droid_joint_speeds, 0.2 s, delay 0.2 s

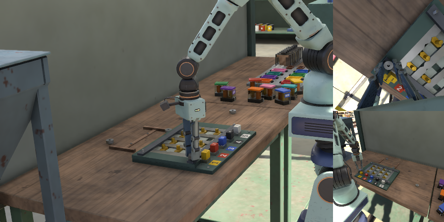R joints -53 35 -20 114 20 34 -35, 384 271 941, 0 0 -100, 82 -57 0, 28. Torso joints 439. Base. Camera -335 1634 1539, 49 -83 -28, -87 -49 -6

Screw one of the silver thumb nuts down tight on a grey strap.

[-0.17, 0.04, -0.21, 0.00, 0.20, 0.04, 0.78, 1.00, 0.000, 0.000, 0.000, 0.00]
